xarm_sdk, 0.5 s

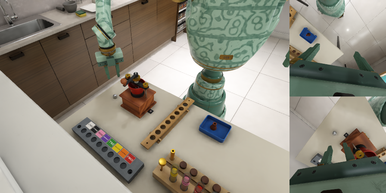R 277 -522 156, 0 1 -100, -42 91 1, 35. L 362 181 308, 0 1 -100, 0 100 1, 110. Base. Camera 917 -272 654, -71 -12 -70, -13 99 -4
right.set_servo_cartesian([277.5, -522.0, 156.4, 179.5, 0.5, -155.1])
right.set_gripper_position(270)
left.set_servo_cartesian([362.2, 180.9, 308.1, 179.7, 0.0, 180.0])
left.set_gripper_position(850)
base.move(0.0, 0.0, 0.0)

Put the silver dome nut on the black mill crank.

right.set_servo_cartesian([269.6, -538.8, 59.4, 180.0, 0.7, -120.6])
left.set_servo_cartesian([362.5, 180.9, 307.9, 179.7, 0.0, 180.0])
base.move(-0.1, 0.0, 0.0)
